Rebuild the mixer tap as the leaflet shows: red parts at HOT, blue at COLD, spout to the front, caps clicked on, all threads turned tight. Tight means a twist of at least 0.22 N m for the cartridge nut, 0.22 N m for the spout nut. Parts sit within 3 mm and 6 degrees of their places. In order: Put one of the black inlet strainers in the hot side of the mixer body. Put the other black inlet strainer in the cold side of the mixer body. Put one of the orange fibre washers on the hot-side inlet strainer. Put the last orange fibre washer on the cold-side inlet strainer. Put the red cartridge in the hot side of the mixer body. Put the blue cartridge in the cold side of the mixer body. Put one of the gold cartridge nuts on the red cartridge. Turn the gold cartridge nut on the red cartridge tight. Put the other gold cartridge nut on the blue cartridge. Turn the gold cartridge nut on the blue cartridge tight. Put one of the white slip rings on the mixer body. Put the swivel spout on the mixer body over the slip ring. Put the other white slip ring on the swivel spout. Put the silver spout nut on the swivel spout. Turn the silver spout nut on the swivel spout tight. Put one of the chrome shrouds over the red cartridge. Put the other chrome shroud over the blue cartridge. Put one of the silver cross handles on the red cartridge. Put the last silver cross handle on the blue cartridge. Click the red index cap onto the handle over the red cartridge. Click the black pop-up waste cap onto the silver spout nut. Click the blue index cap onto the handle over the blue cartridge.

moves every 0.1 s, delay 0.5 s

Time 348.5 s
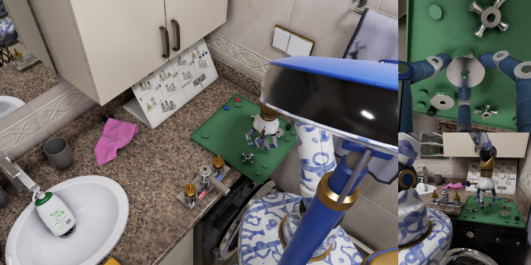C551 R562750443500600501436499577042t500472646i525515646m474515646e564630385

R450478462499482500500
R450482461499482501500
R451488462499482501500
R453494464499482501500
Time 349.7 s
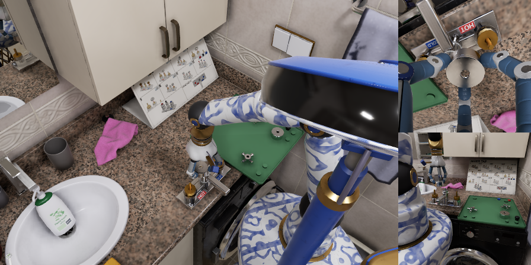C551 R505729399500600501400500508042t500472646i525515646m474515646e563624362

hold
hold
R501504500
R502510500
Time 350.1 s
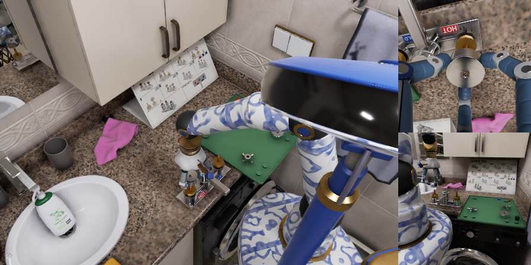C551 R498732394499600501401500487042t500472646i525515646m474515646e558625362

R502518500
R501524500
R500525500
R500523501
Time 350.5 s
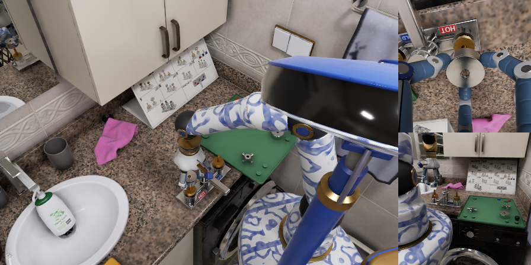C551 R498732394500600500401500486042t500472646i526515646m475515646e558625362

R501519500
R501515500
R500509500i484491493m514491494
R500505500
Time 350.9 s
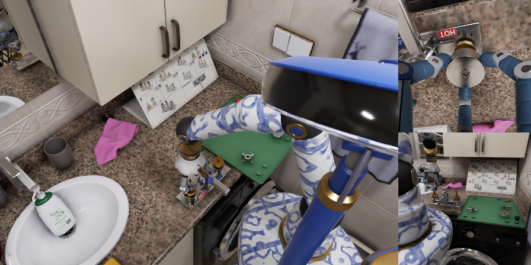C551 R498739394500600500401500486042t500472646i526514646m475515646e554627363

hold
hold
hold
R500500500t500506498i492495497m508495497
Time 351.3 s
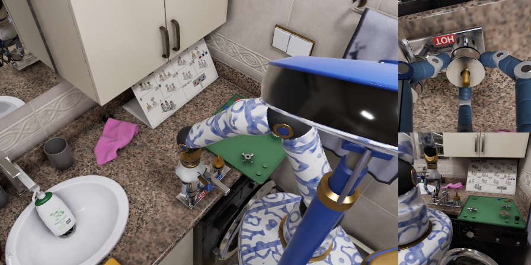C551 R498747394500600500401500487042t500472646i526514646m475515646e549629366

Rt500501500i499500500m501500500
Rt500499500i501500500m499500500
Rt500498500i501501500m499501500
Rt500498500i502501500m498501500
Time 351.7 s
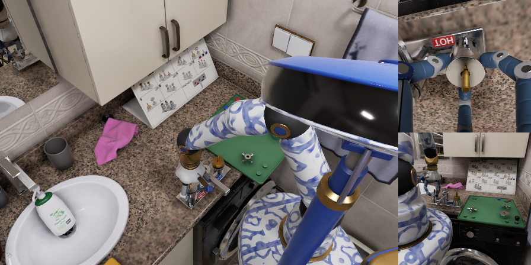C551 R498749394500600500401500487042t500472646i526515646m475515646e549630366

Rt500497500i502501500m498501500
Rt500495500i504502500m496502500
Ri503501500m497501500
Ri502501500m498501500
hold
R500497500
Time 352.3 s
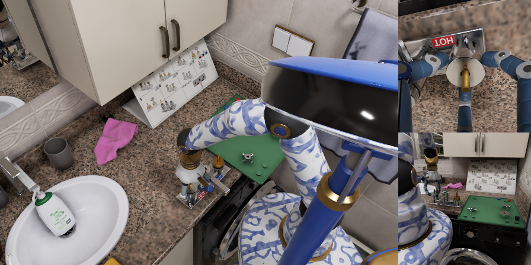C551 R498749394500600500401500487048t500469646i528516646m472516646e549630366

R500493500
R500485500
R500475500
R503468502t500498500i502501500m498501500
R507467505
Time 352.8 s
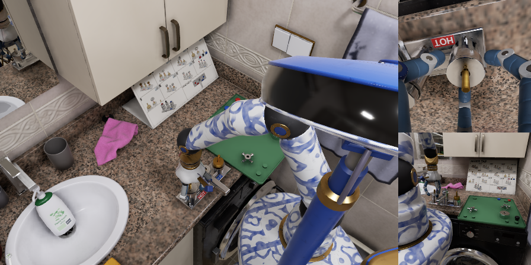C551 R498749394500600500401500487055t500465646i531518647m469518646e549630366

R513471511t500498500
R520479518
R529488525
R539495531
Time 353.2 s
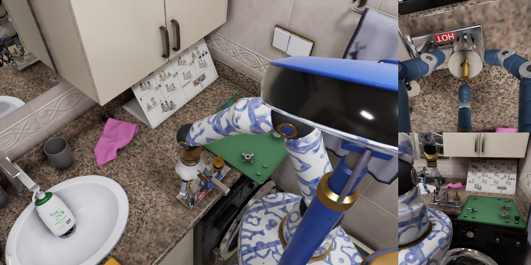C551 R498743394499600500401499487055t500464646i531518647m469518646e552628364

R545500536
R549504540501500499500
R551508542
R552512542
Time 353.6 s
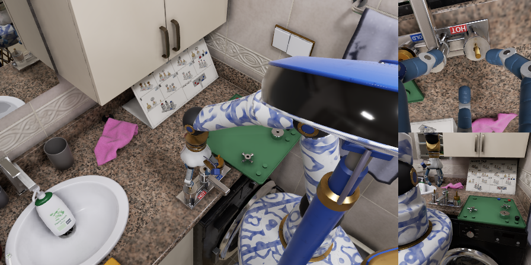C551 R503731399499600500401499487059t500462646i533519647m467519646e562624363

R551515542
R551516542e494505521
R551516542e493507525
R551516542e495510530
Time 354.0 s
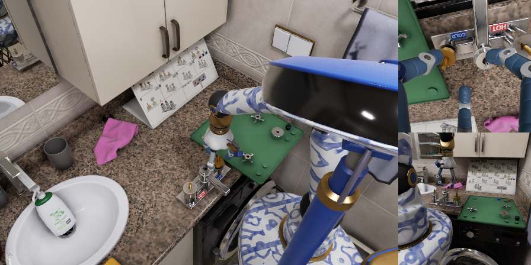C551 R522730414499600500401499486060t500462646i533519647m467519646e569623364

R550515541e498512533
R548515540e501513534
R544514536e504514533
R538512531e505514529
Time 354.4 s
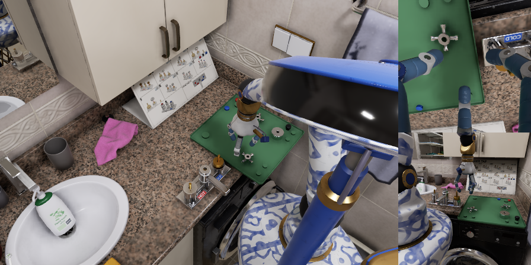C551 R544736431499600500401499486060t500462646i533519647m467519646e569624372

R531510526e505513524
R524508521
R518506515501500500500
R512504509
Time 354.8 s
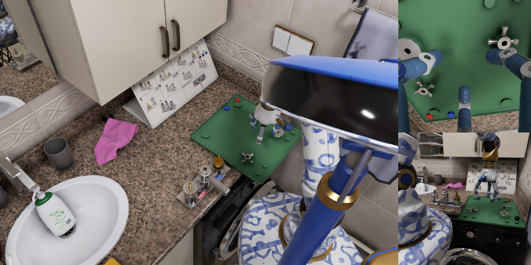C551 R566743449500600500401500486060t500462646i533519647m467519646e568629386

R506502505
hold
R500500501
hold
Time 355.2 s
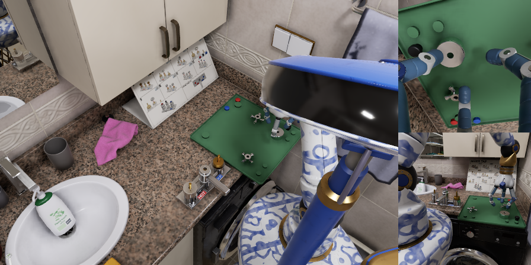C551 R580747460500600500401500486060t500462646i533519647m467519646e570635397

hold
R500504500
R500509500
R500515501
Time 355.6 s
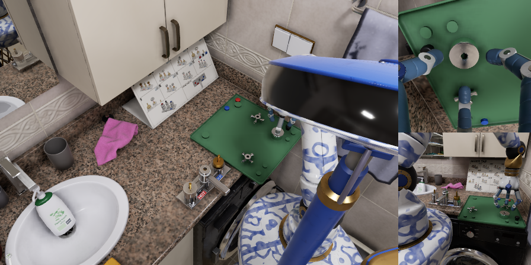C551 R583748463500600501401500486060t500462646i533519647m467519646e572636399

R500519500
R500519500
R500515500t500503500i498499500m502499500
R500510500t500505500i496498500m504498500
R500505500i496498500
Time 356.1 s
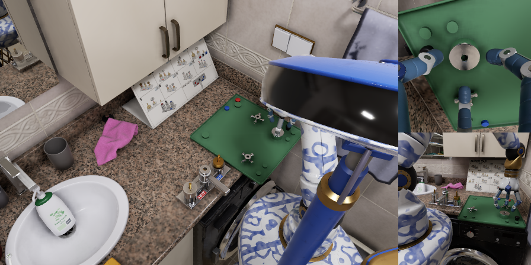C551 R583750463500600501401500486060t500462646i533519647m467519646e572637400

R500502499t500505500i496498500m504498500
Rt500505500i496498500m504498500
R500500500t500505500i496498500m504498500
Rt500505500i496498500m504498500
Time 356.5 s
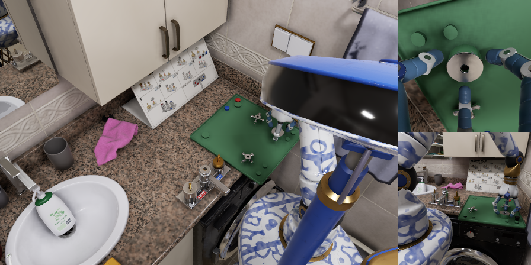C551 R583758463500600501401500486059t500463646i533519647m467519646e571640405

Rt500501500i499499500m501499500
Rt500505498i493496497m507496497
Rt500510496i486492495m513492495
R500498500t500513495i483490493m517490493
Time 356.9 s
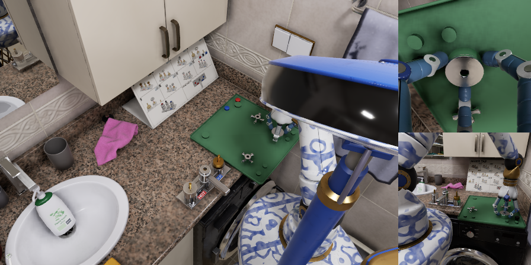C551 R583759463500600501401500486049t500468646i529516647m472517646e571641405

R500495500
R498489498
R494484496
R487481491500499500500
R479481486500497500500
R469481479500497500500
